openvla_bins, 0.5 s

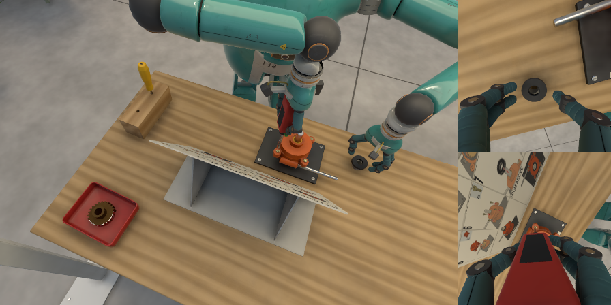R 146 -77 641, -3 50 87, -11 -86 49, 35, tips 0 -25 144, 12 28 146, -12 28 146. L 409 18 779, -3 49 87, -74 -60 32, 57, tips 0 38 146, 12 -36 146, -12 -37 147. Base. Camera 727, 3 -50 -87

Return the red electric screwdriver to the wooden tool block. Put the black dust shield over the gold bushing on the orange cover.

62 100 123 125 169 200 42 128 128 128 128 128 128 128 128 128 128 136 142 127 128 128 80 128 122 128 128 134 128 128 134 128 128 128 128
